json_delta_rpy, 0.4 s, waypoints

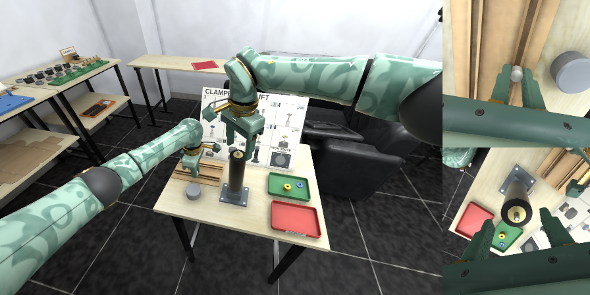R 527 25 1020, -1 0 -100, 69 72 -1, 66. L 586 189 808, -1 1 -100, -100 5 1, 17. Base. Head 9 43. Camera 155 14 1361, 73 12 -68, 16 -99 0

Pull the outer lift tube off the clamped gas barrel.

{"right": {"position": {"x": 0.0, "y": 0.4, "z": -46.6}, "rotation": {"roll": 0.0, "pitch": -0.1, "yaw": 0.0}}, "left": {"position": {"x": -0.1, "y": -0.1, "z": 0.1}, "grip": 0.00}, "base": {"forward": 0.1, "left": 0.0, "turn_left": 0.0}}
